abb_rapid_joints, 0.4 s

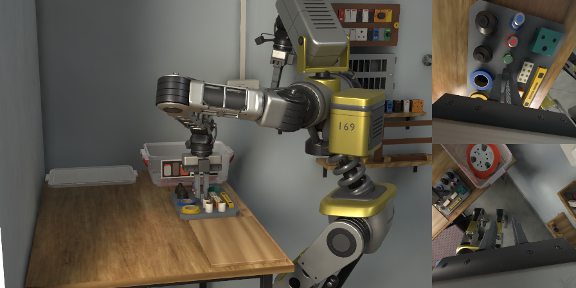R joints 127 57 -77 131 126 -103 66, 269 -181 323, 16 5 -99, 26 -96 -1, 30. L joints 107 46 -126 127 -94 64 30, 335 175 37, 0 0 -100, -74 -67 0, 11. Torso joints 316. Base. Camera -572 1674 594, 48 -85 -23, -87 -50 1
T_ROB_R: MoveAbsJ [126.8,56.6,-77.2,130.6,126.5,-102.8,65.9], vmax, fine, tool0;
T_ROB_R: g_MoveTo 29.9;
T_ROB_L: MoveAbsJ [106.6,45.7,-125.5,126.5,-94.5,64.4,30.4], vmax, fine, tool0;
T_ROB_L: g_MoveTo 11.1;
Set_torso [316.3];
Set_base [0.0,0.0,0.0];

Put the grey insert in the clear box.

T_ROB_R: MoveAbsJ [126.9,56.7,-77.1,130.7,126.5,-102.8,66.0], vmax, fine, tool0;
T_ROB_L: MoveAbsJ [108.6,46.4,-124.3,127.4,-92.1,66.1,29.7], vmax, fine, tool0;
T_ROB_L: g_MoveTo 0.3;
